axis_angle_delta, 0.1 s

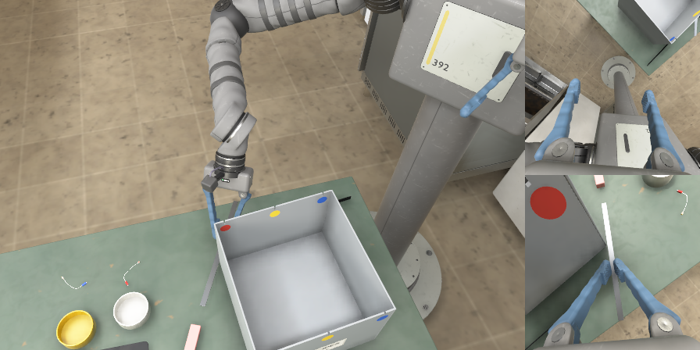R 587 -261 31, 47 22 -85, 42 -91 0, 5. L 316 125 402, 0 0 -100, -7 -100 0, 124. Camera 919 102 894, -48 -36 -80, -62 79 1

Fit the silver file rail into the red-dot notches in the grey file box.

right position: 0.9 0.3 -1.0; rotation: 0.31 -0.95 -0.03 1.7; gripper: 0.8
left position: 0.0 0.0 0.0
